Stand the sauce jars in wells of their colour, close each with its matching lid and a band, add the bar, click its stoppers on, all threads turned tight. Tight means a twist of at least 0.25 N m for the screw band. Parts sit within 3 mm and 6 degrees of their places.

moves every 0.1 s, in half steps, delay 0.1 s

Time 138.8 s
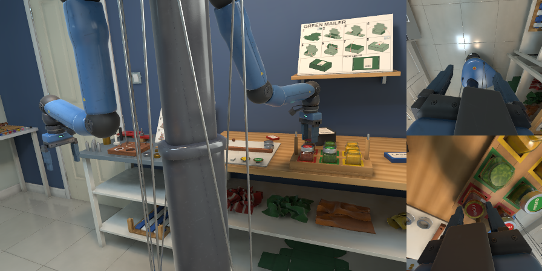C515 R614599562500600499534499406056e549532517 L358589507500600500562500579094e420540458

R498496500
R494482503500498500500
R489470507500494500506
R466474522500486500500
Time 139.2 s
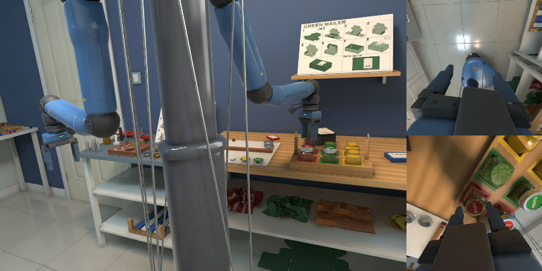C515 R613596563500600499536499407055e548533517 L358589507500600500562500579094e420540458

R440484537500478500500
R423492549500470500500
R416492556502466500500
R410492557500464500500
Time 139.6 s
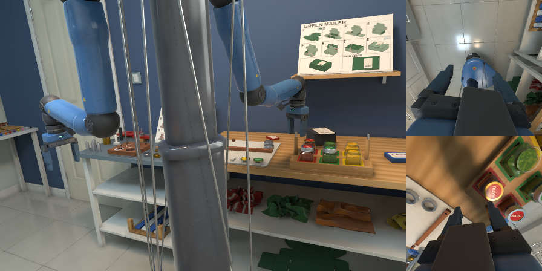C515 R599593572500600499552499415061e542534517 L358589507500600500562500579094e420540458

R410492559500464502500
R412494559500466502500
R414494556500466502500
R412494557502464502500
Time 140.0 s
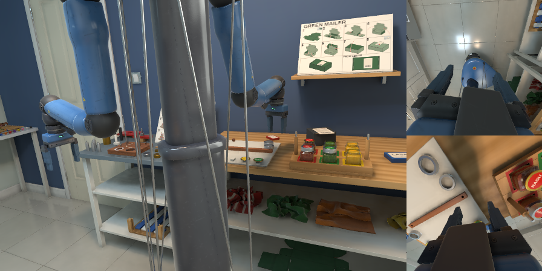C515 R579591585500600499573499432061e535536519 L358589507500600500562500579094e420540458

R414492554502466500500
R423494545500470500500
R435498534500476502500
R443500525500478502500
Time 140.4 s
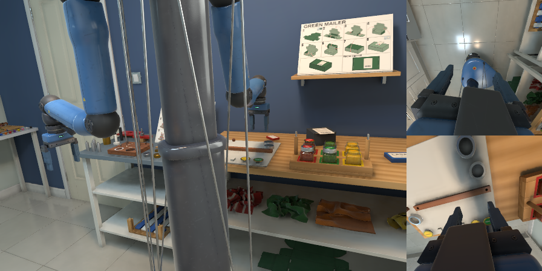C515 R560590596500600500589500454061e530535523 L357589507500600500562500579094e420540458

R442504521500478502500
R426514521502474502500
R410524523502468500500
R402528522500466500500
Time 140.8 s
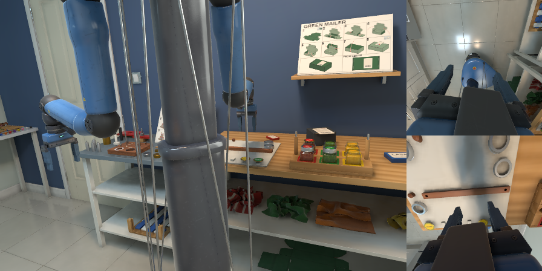C515 R543593601500600500596500473061e525536523 L358588507500600500562500579094e420540458

R400530520500466502500
R402530520500464502500
R402530520500464500500
R402530520502466500500
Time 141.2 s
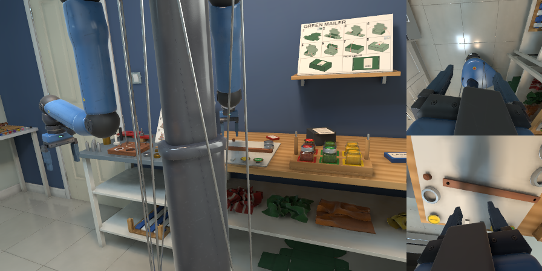C515 R524599605500600500600500497061e521535525 L357589507500600500562500579094e420540458

R404532519502466502500
R406530521500466502500
R412528518500468502500
R431520514502476502500
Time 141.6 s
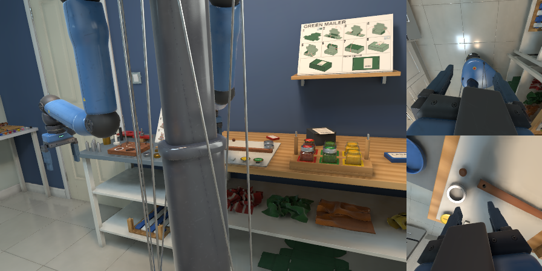C515 R502607610500600500597500524061e515533531 L358589507500600500562500579094e420540458

R455512509500484500500
R478506505500492500500
R494500501
hold
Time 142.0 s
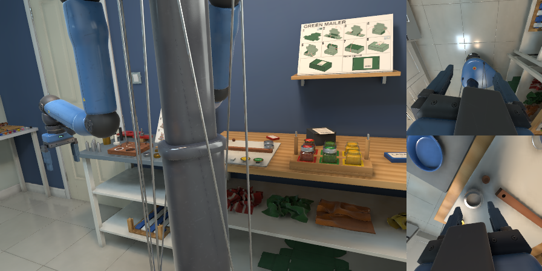C515 R493609611500600500594500534061e511531536 L357589507500600500562500579094e420540458

hold
hold
hold
hold
R500512502
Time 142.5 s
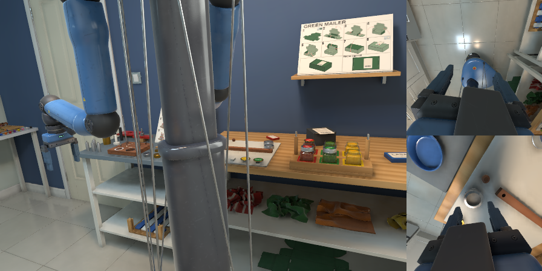C515 R494609611500600500594500534061e511531536 L357589507500600500562500579094e420540458

R498524504
R497530508
R497532510
R497530508
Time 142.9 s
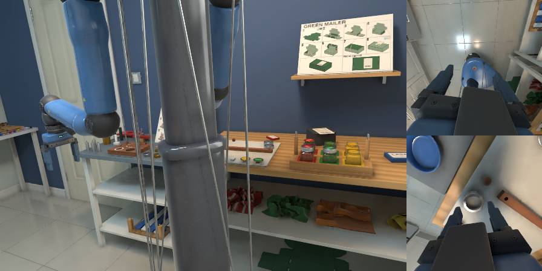C515 R493615613500600500594500534061e510528540 L358589507500600500562500579094e420540458

R497522508
R498512504
hold
hold
